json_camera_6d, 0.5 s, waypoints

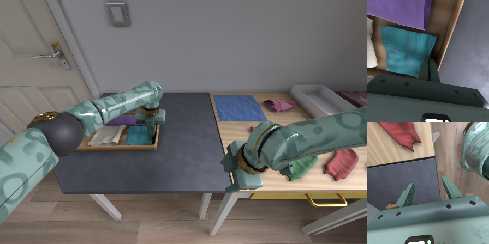R 132 159 445, -17 56 81, 2 83 -56, 70. L -141 49 658, -11 74 66, 99 8 8, 3. Base. Head 0 42. Camera 501, 0 -74 -67
{"right": {"position": [0.132, 0.159, 0.445], "rotation": [0.985, 0.076, 0.155, 0.025, 0.825, -0.564], "gripper": 0.070}, "left": {"position": [-0.141, 0.049, 0.658], "rotation": [-0.007, -0.667, 0.745, 0.993, 0.080, 0.081], "gripper": 0.003}, "base": [0.000, 0.000, 0.000], "head": [-0.002, 0.733]}

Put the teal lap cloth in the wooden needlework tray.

{"right": {"position": [0.132, 0.159, 0.445], "rotation": [0.985, 0.076, 0.155, 0.025, 0.825, -0.564], "gripper": 0.070}, "left": {"position": [-0.144, 0.042, 0.651], "rotation": [-0.008, -0.667, 0.745, 0.993, 0.080, 0.082], "gripper": 0.000}, "base": [0.000, 0.000, 0.000], "head": [-0.002, 0.734]}
